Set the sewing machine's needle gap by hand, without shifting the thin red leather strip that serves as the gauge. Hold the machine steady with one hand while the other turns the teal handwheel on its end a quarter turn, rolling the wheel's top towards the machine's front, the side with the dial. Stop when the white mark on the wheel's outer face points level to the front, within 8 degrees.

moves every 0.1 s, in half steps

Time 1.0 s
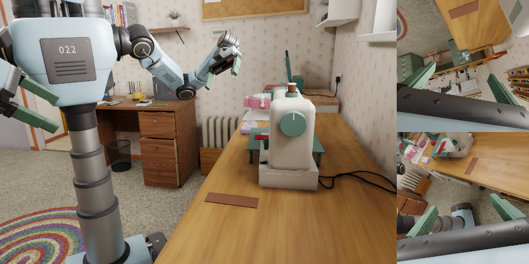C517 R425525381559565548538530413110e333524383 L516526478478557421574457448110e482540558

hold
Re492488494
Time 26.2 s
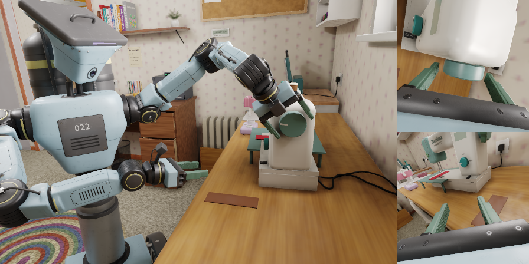C517 R498588439590515540540500409060e377584395 L566556434561577519579443477101e510505494

L478466462e495502469
L475454456e492498463
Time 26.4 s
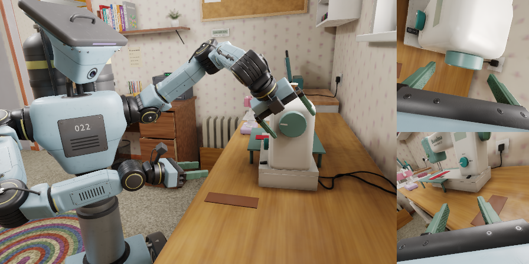C517 R498588439590515540540500409060e377585395 L564554431561577519579443477110e510505491

L477446457e486492461
L482446466
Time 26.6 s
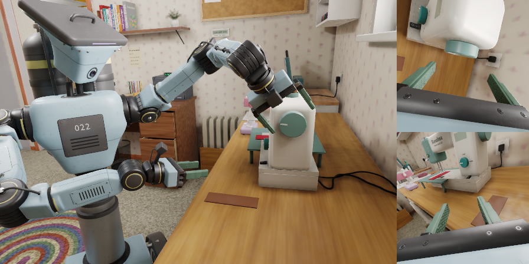C517 R498588439590515540540500409060e377584395 L561547425561577519579443478110e509505487

L487456476
L492470487e493498485
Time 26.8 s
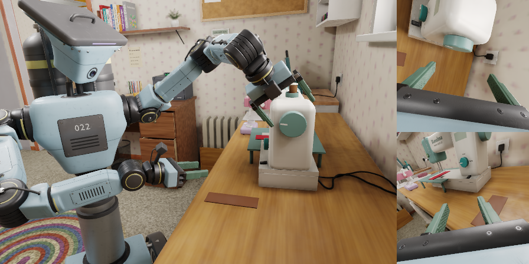C517 R498588439590515540540500409060e377584395 L559542422561577519579443477110e506503484

L497486493
hold
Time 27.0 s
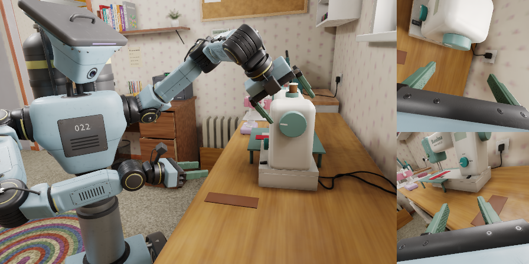C517 R498588439590515540540500409060e377585395 L559540422561577519579443478110e506503483

L500500500
hold
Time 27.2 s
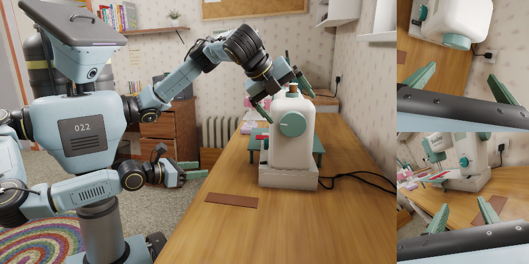C517 R498588439590515540540500409060e377585395 L559540421561577519579443477110e506503483

hold
hold
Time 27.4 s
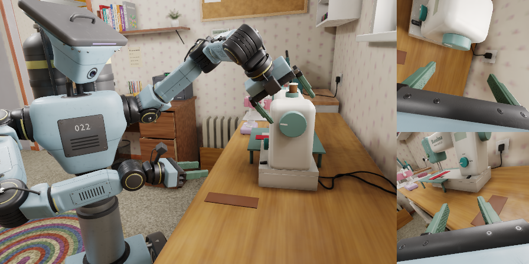C517 R498588439590515540540500409060e377585395 L559540422561577519579443477110e506503483

hold
hold
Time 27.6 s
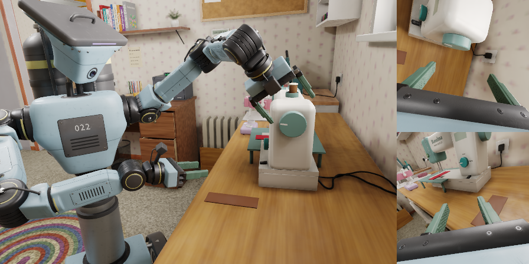C517 R498588439590515540540500409060e377585395 L559540422561577519579443477110e506503483

hold
hold
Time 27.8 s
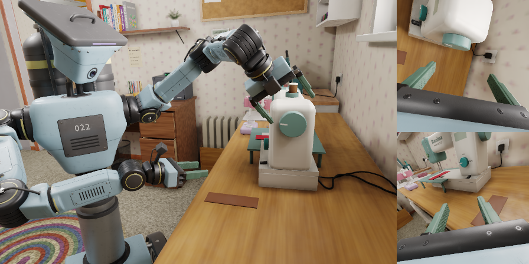C517 R498588439590515540540500409060e377585395 L559540422561577519579443477110e506503483

done
